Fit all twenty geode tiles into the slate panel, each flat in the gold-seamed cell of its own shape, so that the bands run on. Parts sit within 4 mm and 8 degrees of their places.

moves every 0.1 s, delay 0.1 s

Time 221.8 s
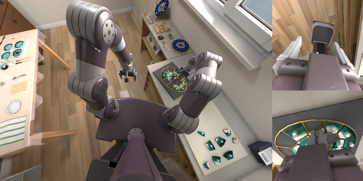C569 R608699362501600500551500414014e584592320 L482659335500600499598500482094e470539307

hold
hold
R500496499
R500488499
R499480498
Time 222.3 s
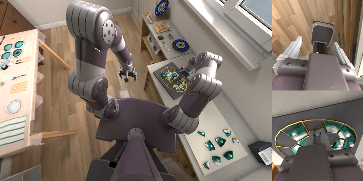C569 R608699362500600500551500414021e584592319 L482659335500600499598500482094e470539307

R500479492
R503483482
R507488466500501500500
R510492451
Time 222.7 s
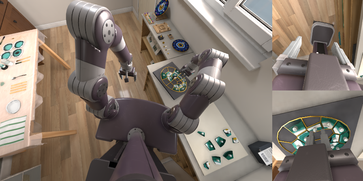C569 R609692358501600500551500414021e584584317 L482659335500600499598500482094e470539307

R512496441500501500500
R513498437500502500500
R513499435
R513499435499502500500
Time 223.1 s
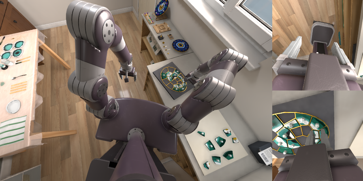C569 R614690336501600501549501413021e589575305 L482659335500600499598500482094e470539307

R513499435
R514499435499501500500
R514499435499501500500
R513499435499502500500
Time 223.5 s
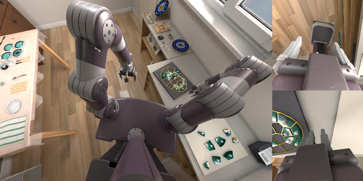C569 R620690309500600501548501412021e596570291 L482659335500600499598500482094e470539307

R513499435499502500500
R514499435499502500500
R514499435
R514499435499501500500
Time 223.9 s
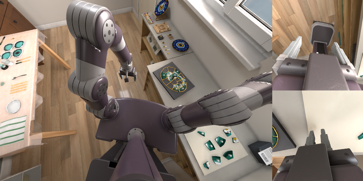C569 R626690283500600501545501411021e602568274 L482659335500600499598500482094e470539307

R513499435499502500500
R514499435
R514499435499501499500
R515499435499502499500
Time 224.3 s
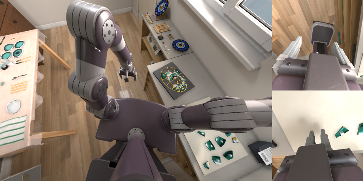C569 R631690256499600501543501410021e605568255 L482659335500600499598500482094e470539307

R514500435
R514501435
R513504439499501500500
R512507446499502500500
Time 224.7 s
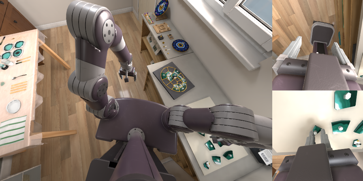C569 R637690229500600501542501409021e606571238 L482659335500600499598500482094e470539307

R509511461
R506513476
R502508489
R501502496499500499500
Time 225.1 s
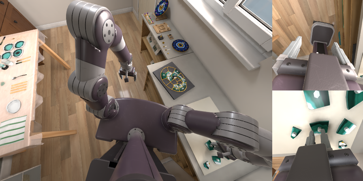C569 R640694213499600501540501408021e607578228 L482659335500600499598500482094e470539308

hold
hold
hold
hold
R499500501
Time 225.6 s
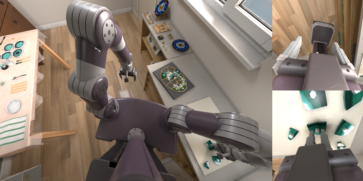C569 R641695211500600500540500408021e608579227 L482659335500600499598500482094e470539308

hold
R499499501
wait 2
R499500501
R499506501500499500500
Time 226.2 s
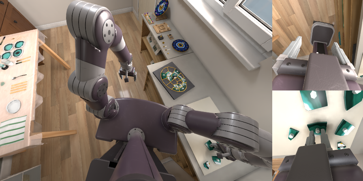C569 R641695211500600500540500408021e608579227 L482659335500600499598500482094e470539308

R499513501
R499514500500499500500
R499511500
R499505500
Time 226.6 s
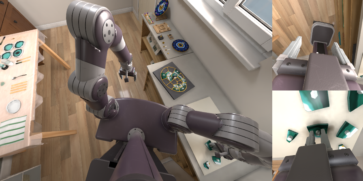C569 R641699212500600500541500409021e609582227 L482659335500600499598500482094e470539308

hold
hold
hold
R499499500500500500479
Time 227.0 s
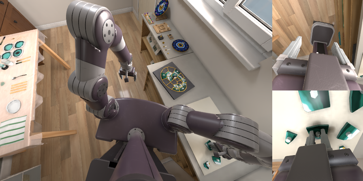C569 R641701212500600500541500409021e609584227 L482659335500600499598500482094e470539308

hold
hold
hold
R499497500
R499488500
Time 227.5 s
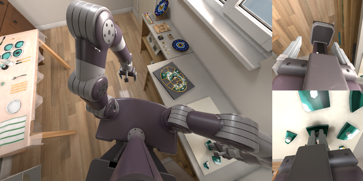C569 R641701212500600500541500409012e609584227 L482659335500600499598500482094e470539308

R499477501500499500500
R496474507500496500500
R493477514500491500500
R486483527500482500500
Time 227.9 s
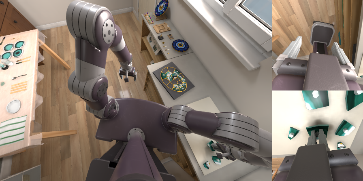C569 R640694213500600500544500410012e607577228 L482659335500600499598500482094e470539308

R480488540500474500500
R475494549500468500500
R473497553501464500500
R472499555501463501500
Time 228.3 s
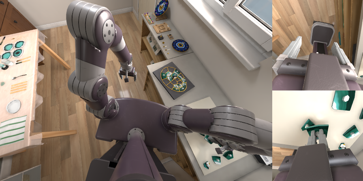C569 R633689228501600499571499430012e604569238 L482659335500600499598500482094e470539308

R471499555501463501500
R471499555501463500500
R471500554501463500500
R471500554501463501500
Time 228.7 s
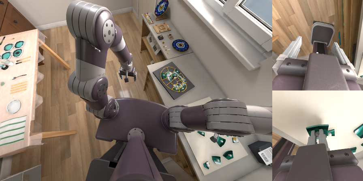C569 R622689250501600499597499475012e601565252 L482659335499600499598500482094e470539307

R472499555501463501500
R472499555501463500500
R472500554501463500500
R472500554501463500500
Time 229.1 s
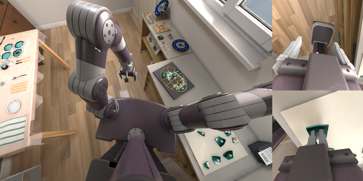C569 R611689273500600499596500528012e597563270 L482659335499600499598500482094e470539307

R471500555500463501500
R471499555500463501500
R472500555501463500500
R472500555501463501500
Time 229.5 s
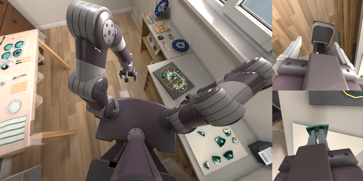C569 R600689296500600499569501573012e588564288 L482659335499600499598500482094e470539307

R472500555501463501500
R471500555501463501500
R472500555501463501500
R472500555501463501500
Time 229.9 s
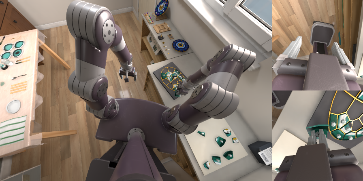C569 R589689319501600499522501598012e577565302 L482659335500600499598500482094e470539307

R472500555501464501500
R474502552501466501500
R477504547501469501500
R483507534501477501500
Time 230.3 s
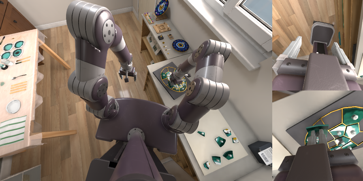C569 R578689341501600499471502596012e568570313 L483659335500600499598500482094e470539307

R489508521501485501500
R495510510
R498511504
R499507500501500500500
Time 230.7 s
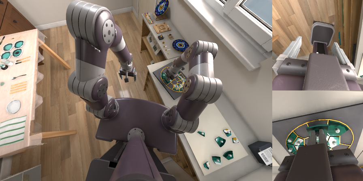C569 R573693351500600499449501586012e564575318 L482659335500600499598500482094e470539307

hold
R500499499
hold
hold
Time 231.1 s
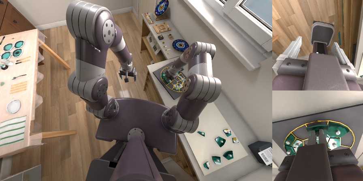C569 R573695352500600500449500586012e564577319 L482659335500600499598500482094e470539307

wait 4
R498503498500499500500
R497506497
R497507497
R499507498
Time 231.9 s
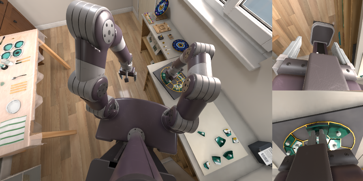C569 R572697351500600500448500586012e564578320 L482659335500600499598500482094e470539307

R500506499
R500504499
hold
hold
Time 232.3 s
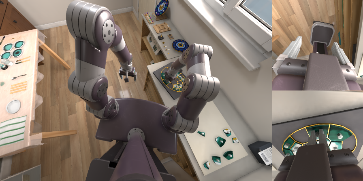C569 R572699351500600500448500586012e564580320 L482659335500600499598500482094e470539307

R500501499500500500510
R500501499500500500509
hold
hold
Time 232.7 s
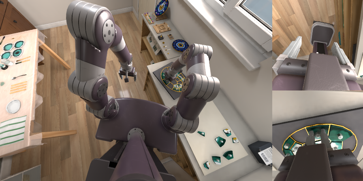C569 R572700351500600500448500586021e564580321 L483659335500600499598500482094e470539307

R499492499
R499482499
R502477497500501500500
R507480492500503500500
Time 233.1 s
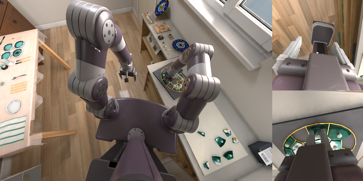C569 R572697351500600500448500586021e564578319 L482659335500600499598500482094e470539307

R516485483500508500500
R527490472500513500500
R535494463500517500500
R540497457500520500500
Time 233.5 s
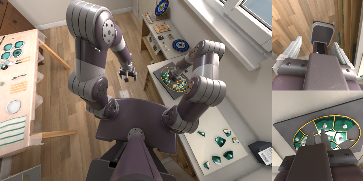C569 R579690344500600500458500591021e568571314 L483659335500600499598500482094e470539307

R543499455499521500500
R544499454499522500500
R544499455499522499500
R543499455499522499500
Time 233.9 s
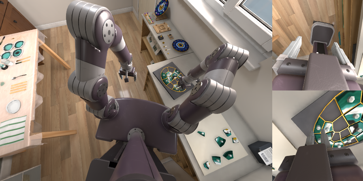C569 R596689326499600500486499599021e581568304 L482659335500600499598500482094e470539307

R543500454499521499500
R544500454499521499500
R544499454499522499500
R544499455500522499500
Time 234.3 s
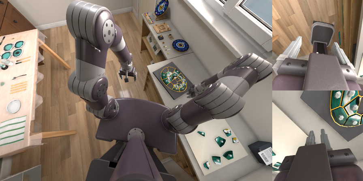C569 R614690308499600500517500599021e594568292 L482659335500600499598500482094e470539307

R544499455499522498500
R544499454498521497500
R545499454497521496500
R545499454497522496500
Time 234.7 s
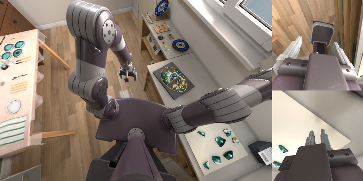C569 R632689289501600500546500589021e604569278 L482659335500600499598500482094e470539307

R545499454497522496500
R545499454498522497500
R544499454498521498500
R544499454498521499500
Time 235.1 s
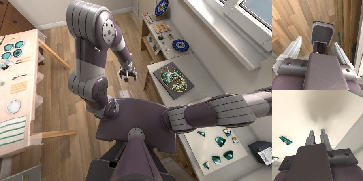C569 R651689270504600496572500570021e612574266 L482659335500600499598500482094e470539307

R545499454498522499500
R545500454498522499500
R543502456498521498500
R540505459498519498500
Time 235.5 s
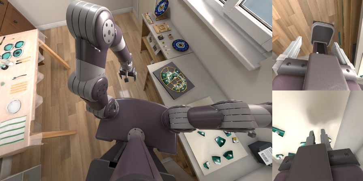C569 R669689251502600494590501545021e619583255 L482659335500600499598500482094e470539307

R532508466499516499500
R522512477499511499500
R512511487499506499500
R504506495
